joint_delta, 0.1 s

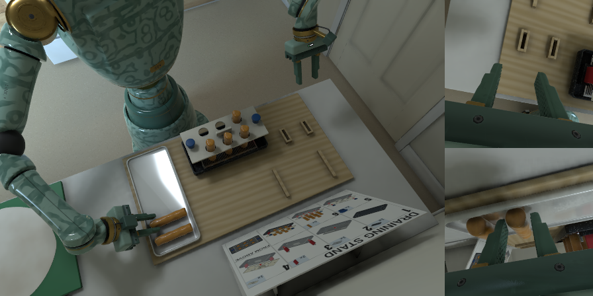R joints 53 55 -58 67 136 -71 -61, 548 -339 39, 24 66 -71, -94 34 0, 31. L joints 57 49 -40 105 92 -105 -128, 562 277 181, 42 -15 -89, -33 -94 0, 44. Torso joints 318. Base. Camera 843 -305 912, -34 28 -89, 68 73 -3

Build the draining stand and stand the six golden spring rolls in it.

R498495500494497503496500 B500500500
